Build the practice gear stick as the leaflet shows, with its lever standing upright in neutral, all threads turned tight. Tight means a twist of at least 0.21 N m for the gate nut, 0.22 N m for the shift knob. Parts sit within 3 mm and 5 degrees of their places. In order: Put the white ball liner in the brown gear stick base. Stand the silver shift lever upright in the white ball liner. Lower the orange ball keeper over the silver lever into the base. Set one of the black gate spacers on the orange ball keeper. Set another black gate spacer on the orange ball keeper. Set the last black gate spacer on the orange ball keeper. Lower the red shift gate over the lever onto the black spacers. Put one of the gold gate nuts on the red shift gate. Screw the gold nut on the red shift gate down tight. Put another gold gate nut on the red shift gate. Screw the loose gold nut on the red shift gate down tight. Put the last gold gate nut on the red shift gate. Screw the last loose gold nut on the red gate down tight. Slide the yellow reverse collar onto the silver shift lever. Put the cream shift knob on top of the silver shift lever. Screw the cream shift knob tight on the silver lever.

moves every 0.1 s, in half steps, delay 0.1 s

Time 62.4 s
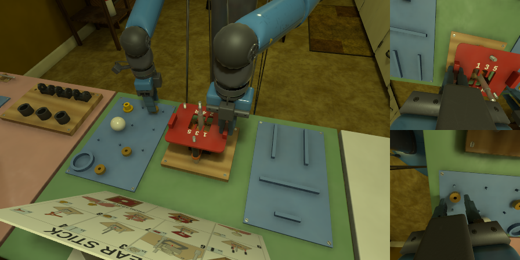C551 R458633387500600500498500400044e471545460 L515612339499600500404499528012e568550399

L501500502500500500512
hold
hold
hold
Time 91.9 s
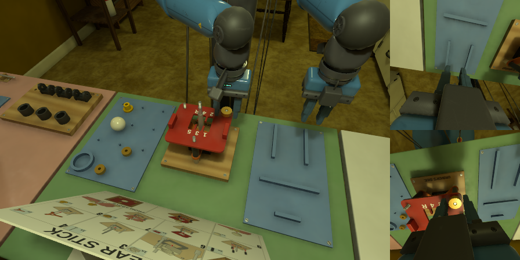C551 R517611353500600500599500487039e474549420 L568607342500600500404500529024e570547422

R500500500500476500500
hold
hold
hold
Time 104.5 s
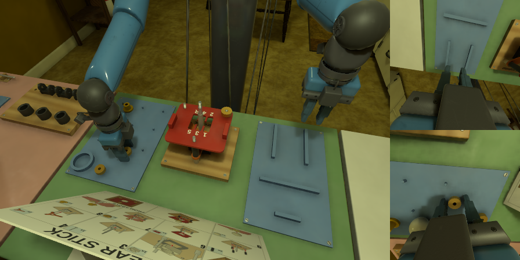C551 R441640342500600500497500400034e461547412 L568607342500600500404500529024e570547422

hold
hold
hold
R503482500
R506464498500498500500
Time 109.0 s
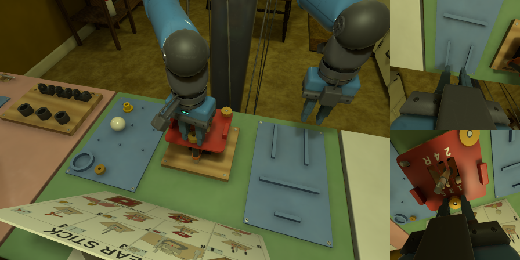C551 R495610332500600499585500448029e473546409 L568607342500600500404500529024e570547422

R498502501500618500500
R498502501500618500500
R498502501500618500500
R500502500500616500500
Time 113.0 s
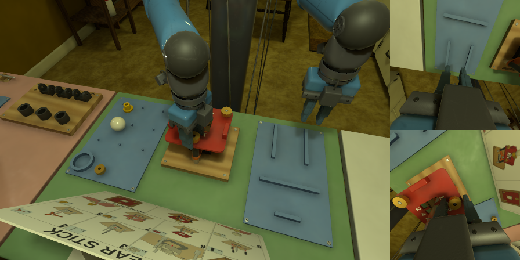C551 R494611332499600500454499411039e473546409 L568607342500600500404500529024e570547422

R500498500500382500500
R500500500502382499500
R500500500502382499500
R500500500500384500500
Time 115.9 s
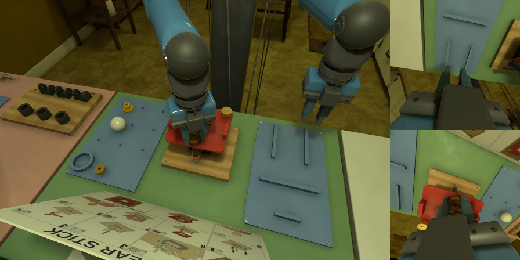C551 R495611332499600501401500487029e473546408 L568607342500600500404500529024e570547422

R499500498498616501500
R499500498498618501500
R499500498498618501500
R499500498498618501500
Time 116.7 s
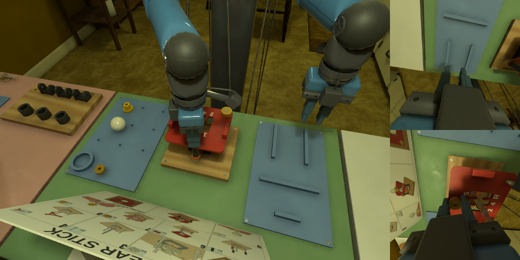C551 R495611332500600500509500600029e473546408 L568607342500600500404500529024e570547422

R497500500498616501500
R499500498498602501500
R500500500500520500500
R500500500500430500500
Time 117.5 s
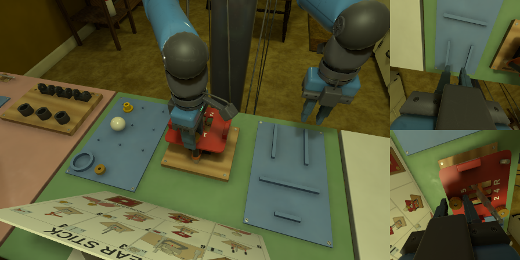C551 R495611332500600500525500597039e473546409 L568607342500600500404500529024e570547422

R501500502500382500500
R500500500501382502500
R500500500501382502500
R500498500502384499500
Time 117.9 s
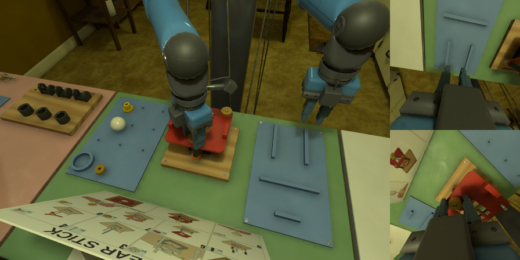C551 R495611332500600500439500580039e473546408 L568607342500600500404500529024e570547422

R498500501502384499500
R500500500500382500500
R500500500500382500500
R500498500500382500500
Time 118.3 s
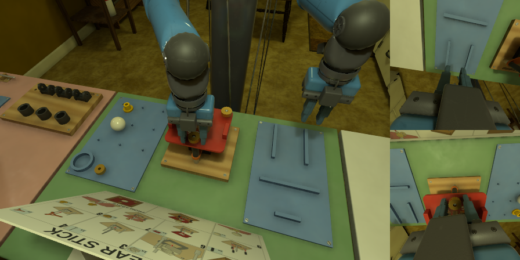C551 R495611332500600501400500503039e473546408 L568607342500600500404500529024e570547422

R500498500500384500500
R500500500500384500500
R500500500501382502500
R498500501501382502500
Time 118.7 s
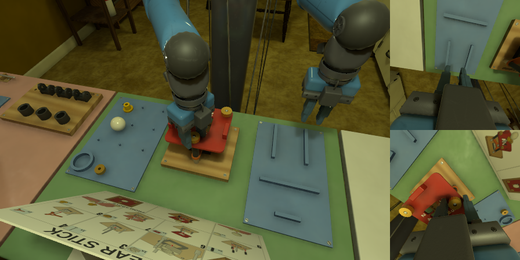C551 R495611332500600500435500424039e473546408 L568607342500600500404500529024e570547422

R500500500502382499500
R500500500502384499500
R500498500500384500500
R500498500500382500500
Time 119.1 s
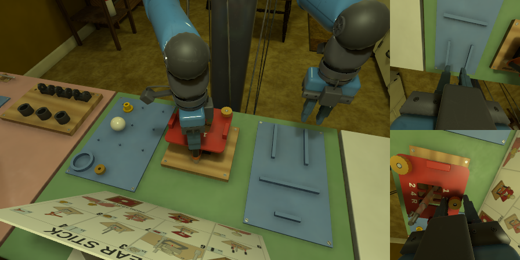C551 R495611332499600500519501402039e473546408 L568607342500600500404500529024e570547422

R500500500500382500500
R500500500500382500481
R500500500500382500500
R500500500500392500500
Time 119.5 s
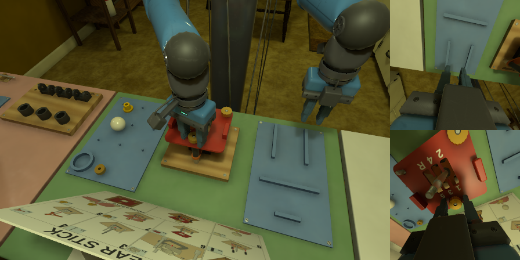C551 R495611332499600500589501454039e473546409 L568607342500600500404500529024e570547422

R500500500502434499500
R498500501500476500500
R498500501500496500500
hold
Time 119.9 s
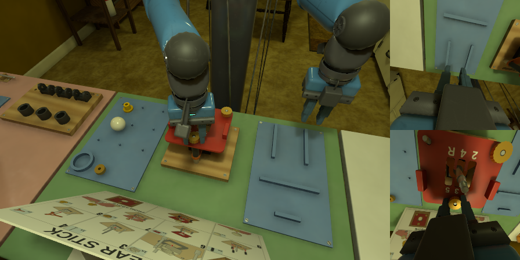C551 R495611332500600500600500505029e473546409 L568607342500600500404500529024e570547422

hold
hold
R498500501500546500500
R498500501500594500500
R498500501500608500500
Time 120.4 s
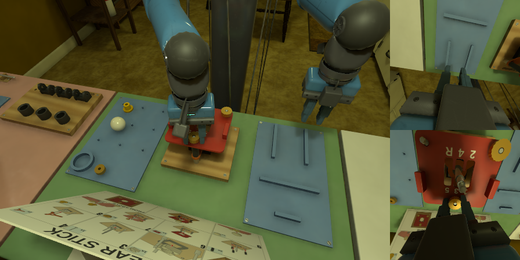C551 R495611332500600500600500491029e473546409 L568607342500600500404500529024e570547422

R498500501500608500500
R498500501500610500500
R500500500500610500500
R500500500500608500500
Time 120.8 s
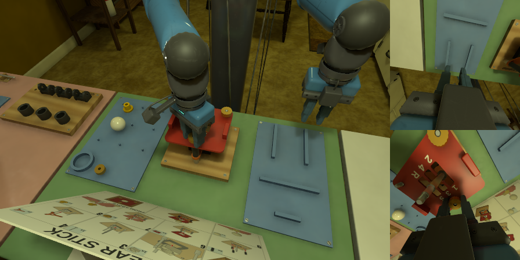C551 R495611332500600500561500420029e473546408 L568607342500600500404500529024e570547422

R500500500500608500500
R500500500500610500500
R500500500500610500500
R500500500500608500500
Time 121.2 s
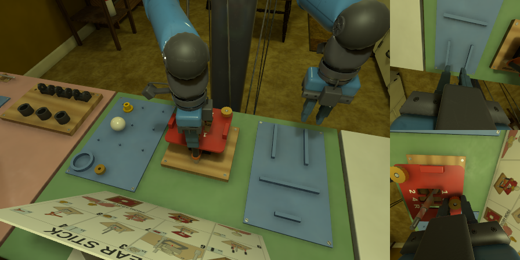C551 R495611332500600501482501402029e473546408 L568607342500600500404500529024e570547422

R500500500500608500500
R500500500500610500500
R499500498500610500500
R499500498500610500500
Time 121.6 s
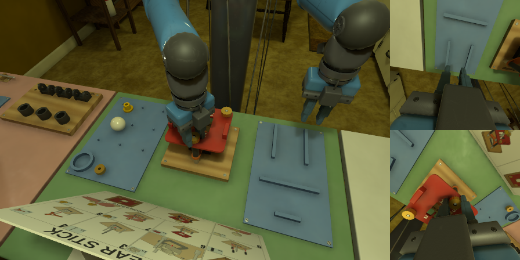C551 R495611332500600501415501447029e473546409 L568607342500600500404500529024e570547422

R499500498500610500500
R499500498500608500500
R499500498500608500500
R499500498500610500500
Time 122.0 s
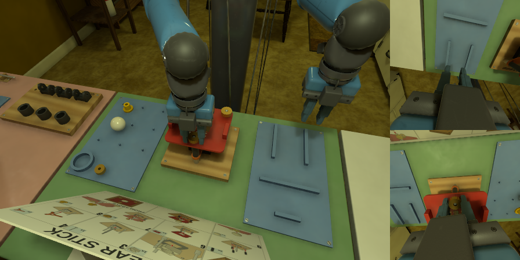C551 R495611332501600500404501527029e473546409 L568607342500600500404500529024e570547422

R499500498500610500500
R499500498500608500500
R499500498500608500500
R497500500500610500500
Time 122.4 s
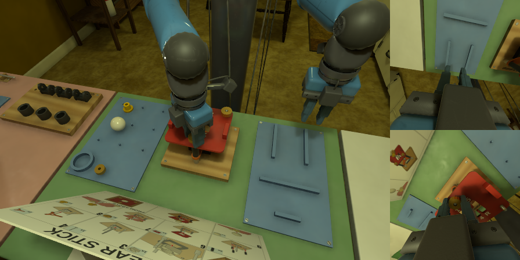C551 R495611332501600500455500589029e473546409 L568607342500600500404500529024e570547422

R497500500500610500500
R497500500501610502500
R497500500501608502510
R497500500500608500500
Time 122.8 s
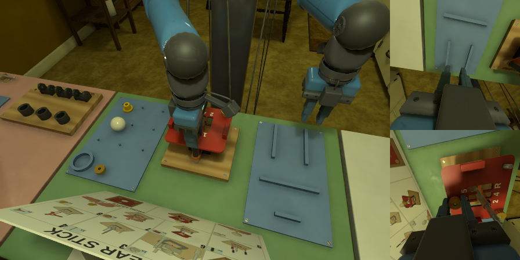C551 R495611332500600500537500593029e473546409 L568607342500600500404500529024e570547422

R497500500500594500500
R498500501500514500500
R498500501500428500500
R498500501500390500500
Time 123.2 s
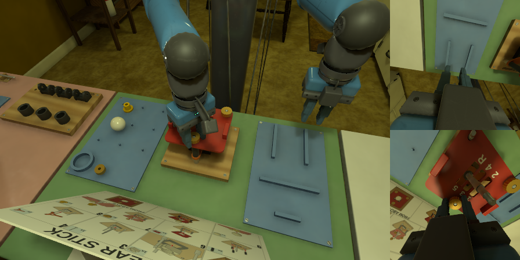C551 R495611332500600499578500563039e473546409 L568607342500600500404500529024e570547422

R500500500500382500500
R500498500500382500500
R500498500498382501500
R500500500498382501500
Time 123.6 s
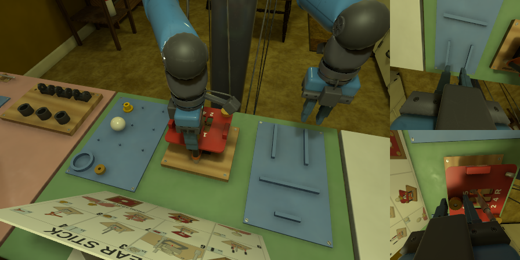C551 R494611332501600500503500600039e473546409 L568607342500600500404500529024e570547422

R500500500500384500500
R500500500500384500500
R500500500500382500500
R501500502501382502500
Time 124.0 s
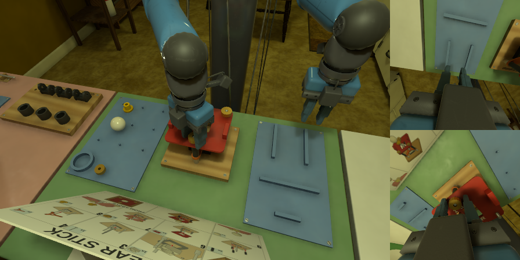C551 R495611332501600499424501565039e473546409 L568607342500600500404500529024e570547422

R500498500501382502500
R500498500500382500500
R500500500500384500500
R500500500500384500500
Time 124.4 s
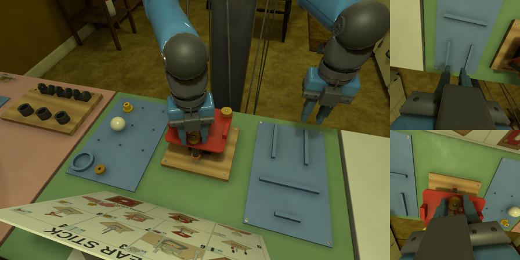C551 R495611332501600500402501480039e473546408 L568607342500600500404500529024e570547422

R500500500500382500500
R500500500500382500500
R500500500500384500500
R500498500500384500500
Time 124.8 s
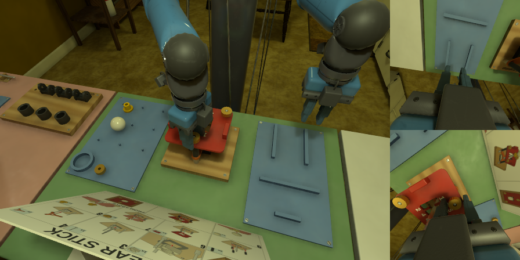C551 R495611332500600500454501411039e473546408 L568607342500600500404500529024e570547422

R500498500500382500500
R500500500500382500500
R500500503500382500500
R500500500500382500500
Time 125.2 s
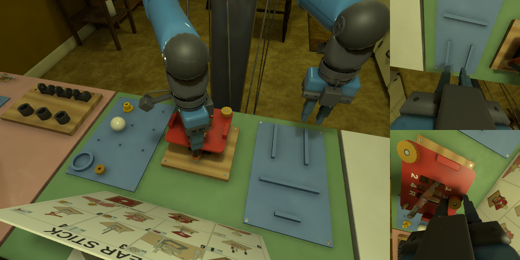C551 R495611332500600501541501409039e473546408 L568607342500600500404500529024e570547422

R500500500500382500481
R500500500500384500500
R500500500500392500500
R500498500499432498500
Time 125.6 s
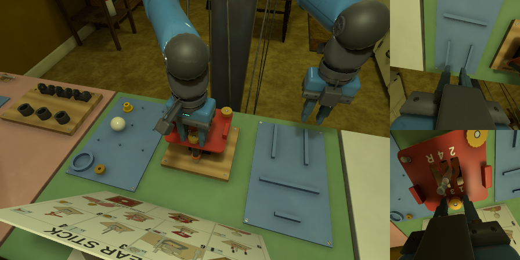C551 R495611332500600500597501475037e473546408 L568607342500600500404500529024e570547422

hold
R498498501500496500500
hold
hold
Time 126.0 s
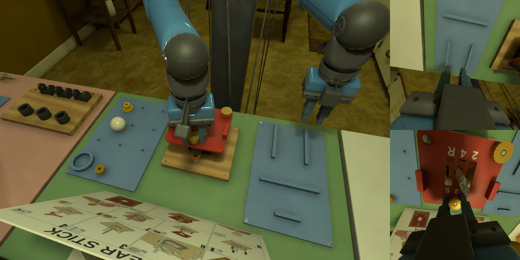C551 R495611332500600500600500505029e473546409 L568607342500600500404500529024e570547422

hold
R498500501500548500500
R498500501500594500500
R498500501500608500500
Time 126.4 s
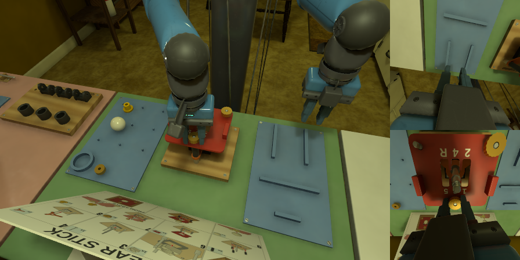C551 R495611332500600500598500481029e473546409 L568607342500600500404500529024e570547422

R498500501500608500500
R498500501500610500500
R500500500500610500500
R500500500498608501500
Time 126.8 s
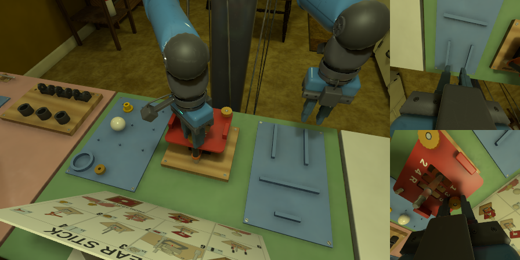C551 R495611332500600500552500414029e473546408 L568607342500600500404500529024e570547422

R500500500498608501500
R500500500500610500500
R500500500499610498500
R500500500499608498500
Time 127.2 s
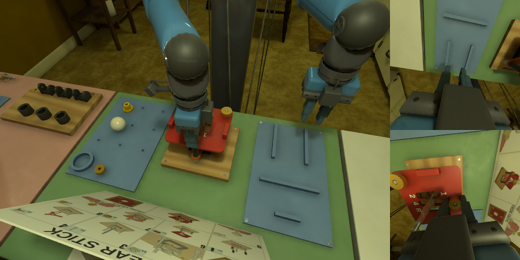C551 R495611332500600500471500404029e473546408 L568607342500600500404500529024e570547422

R500500500500608500500
R499500498500610500500
R499500498500610500500
R499500498500608500500
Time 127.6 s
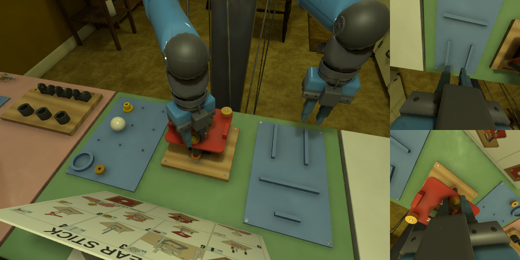C551 R495611332500600500410500457029e473546409 L568607342500600500404500529024e570547422

R499500498500608500500
R499500498500610500500
R499500498498610501500
R499500498498610501500
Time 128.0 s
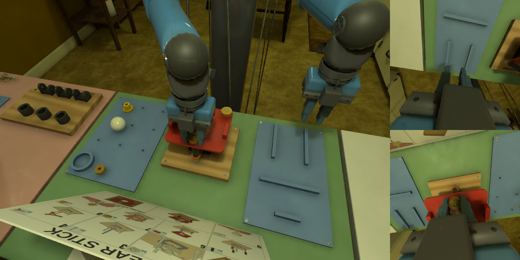C551 R495611332500600500407500537029e473546409 L568607342500600500404500529024e570547422

R499500498500610500500
R499500498500608500500
R497500500500608500500
R497500500500610500500
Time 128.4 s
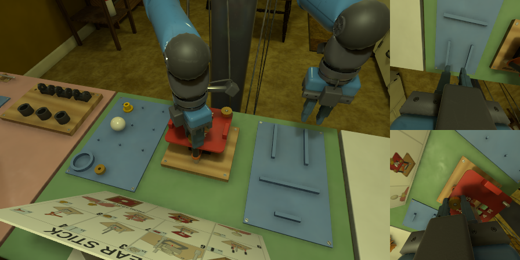C551 R495611332500600500465500594029e473546408 L568607342500600500404500529024e570547422

R497500500498610501500
R497500500498610501500
R497500500498610501510
R497500500498608501500
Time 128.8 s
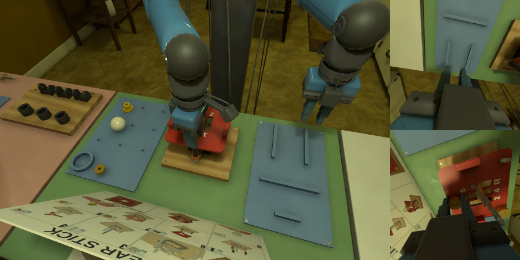C551 R495612332500600500546500589029e473546408 L568607342500600500404500529024e570547422

R497500500498594501500
R497500500498516501500
R498500501498430501500
R498498501500392500500
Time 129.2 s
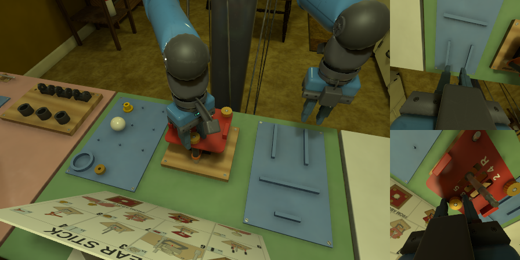C551 R495612332500600500573500568039e473546408 L568607342500600500404500529024e570547422

R500498500500386500500
R502500499500386500500
R501500502501386502500
R500500500500386500500
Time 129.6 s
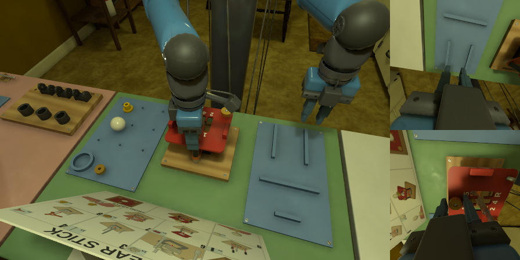C551 R495612332500600500495500600039e473546409 L568607342500600500404500529024e570547422

R500500500500386500500
R498500501500388500500
R500498500500388500500
R500498500500386500500
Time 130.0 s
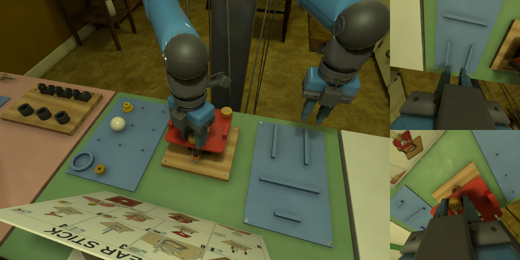C551 R494612332500600500421500561039e473546409 L568607342500600500404500529024e570547422

R500500500501386502500
R500500500501386502500
R500500500500386500500
R500500500500386500500
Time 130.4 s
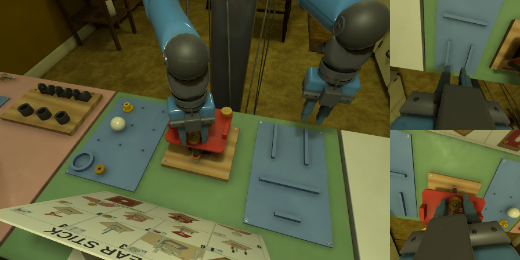C551 R495611332500600500402500479039e473546409 L568607342500600500404500529024e570547422

R500500500500386500500
R500498500500386500500
R500498500501388502500
R501500502501388502500
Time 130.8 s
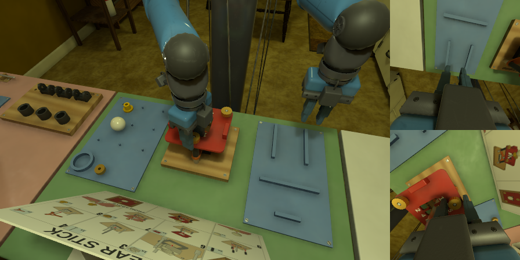C551 R494611332500600500453500412039e473546409 L568607342500600500404500529024e570547422

R500500500500386500500
R500500500500386500500
R500500500500386500500
R500500500500386500500
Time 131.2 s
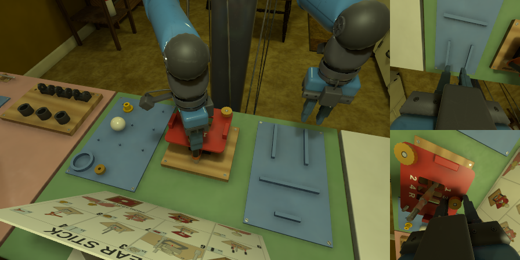C551 R495612332500600500537500407039e473546409 L568607342500600500404500529024e570547422

R500500500500388500481
R500498500500386500500
R500498500500394500500
R500500500500434500500
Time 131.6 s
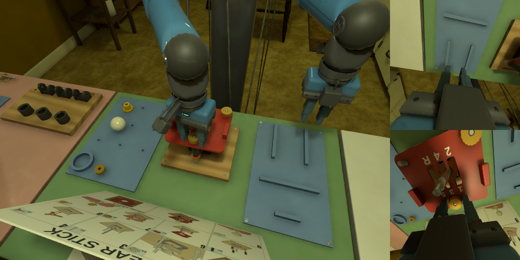C551 R495611332500600500595500467039e473546409 L568607342500600500404500529024e570547422

hold
hold
hold
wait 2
R498500501500548500500
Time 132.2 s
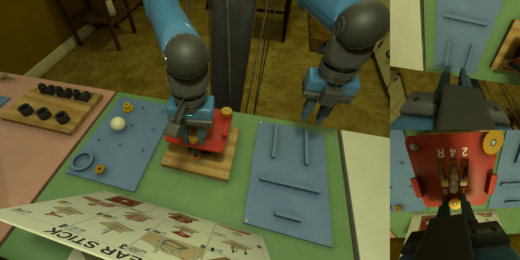C551 R495611332500600500599500486029e473546408 L568607342500600500404500529024e570547422

R498500501500598500500
R498500501500614500500
R498500501500616500500
R500500500500616500500
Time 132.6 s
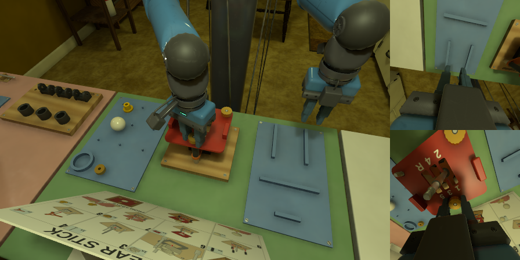C551 R495611332500600500575500434029e473546409 L568607342500600500404500529024e570547422

R500500500500616500500
R500500500500614500500
R500500500498616501500
R500500500498616501500
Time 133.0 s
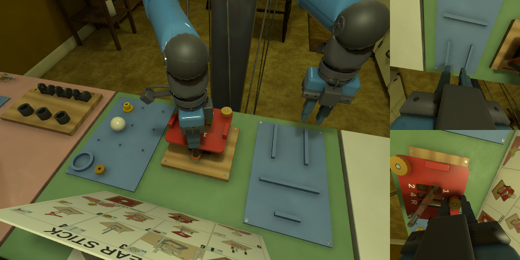C551 R494611332500600500485500401029e473546409 L568607342500600500404500529024e570547422

R500500500500616500500
R500500500500616500500
R499500498498616501500
R499500498498616501500
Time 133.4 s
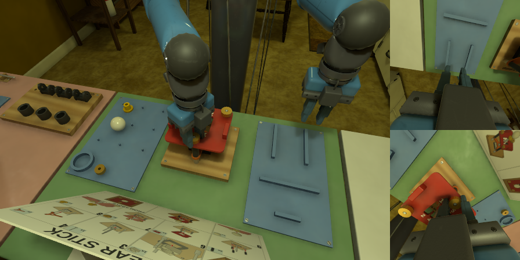C551 R495611332499600500420500440029e473546408 L568607342500600500404500529024e570547422

R499500498498616501500
R499500498498616501500
R499500498498616501500
R499500498498616501500
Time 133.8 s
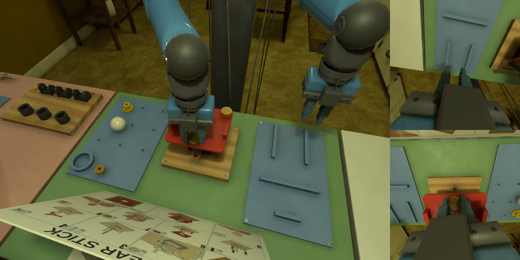C551 R495612332500600501403500523029e473546408 L568607342500600500404500529024e570547422

R499500498498616501500
R497500500500616500500
R500500500500608500500
R500500500500490500500
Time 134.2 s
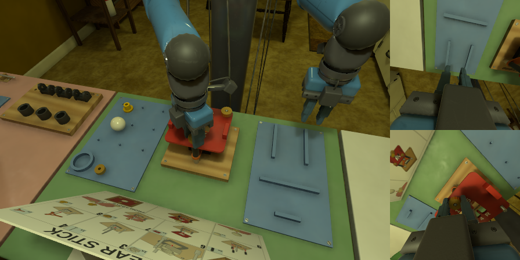C551 R495612332500600501455500590029e473546408 L568607342500600500404500529024e570547422

hold
hold
hold
hold
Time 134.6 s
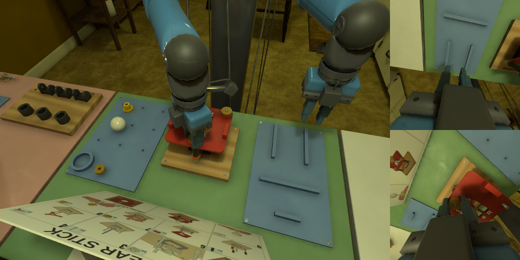C551 R495612332500600500452500588029e473546408 L568607342500600500404500529024e570547422

R500500500500544500500
R500500500500588500500
R500500500500606500500
R500500500500610500500
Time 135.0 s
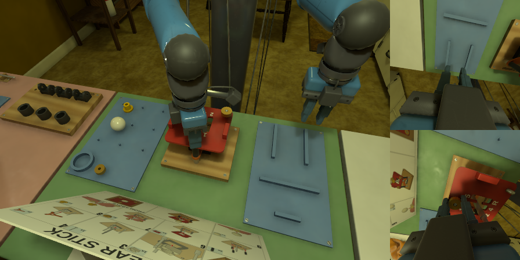C551 R495612332500600501492499600030e473546408 L568607342500600500404500529024e570547422

R500498500500610500500
R500498500500602500513
R500498500500562500500
R500500500500522500500
